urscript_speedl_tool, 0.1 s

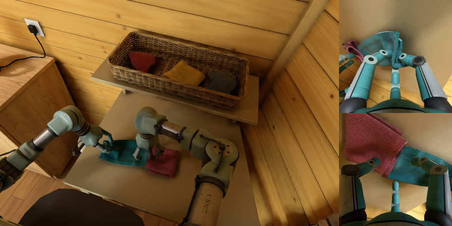R -37 803 409, 0 100 0, -97 0 26, 75, tips 0 -45 147, 39 23 146, -39 23 147. L -219 827 432, 47 88 -2, -88 47 5, 10, tips 0 9 147, 13 -7 148, -14 -8 149. Base. Camera 874, 6 79 61, 100 -7 0

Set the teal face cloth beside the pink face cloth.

speedl(in_tool([0.001, -0.111, -0.035, -0.12, -0.03, 0.00]), a=5) # right
rq_move(119) # right
set_thumb([0.000, 0.000, 0.000]) # right
set_index([0.000, 0.000, 0.000]) # right
set_middle([0.000, 0.000, 0.000]) # right
speedl(in_tool([0.008, 0.005, 0.004, 0.02, 0.05, 0.07]), a=5) # left
rq_move(255) # left
set_thumb([0.000, 0.000, 0.000]) # left
set_index([0.000, 0.000, 0.000]) # left
set_middle([0.000, 0.000, 0.000]) # left
set_base([0.000, 0.000, 0.00])
